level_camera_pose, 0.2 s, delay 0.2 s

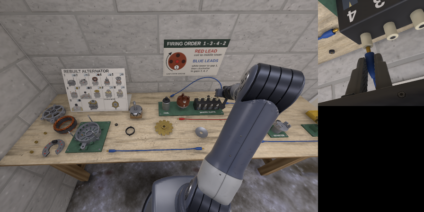R 413 528 616, 13 69 71, -98 0 18, 13. Base. Head -2 46. Camera 663, 0 72 69, 100 0 0
R603632404513569571402500518013 B500500500 E500500

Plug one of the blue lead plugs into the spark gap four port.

R603637404513569571402500518000
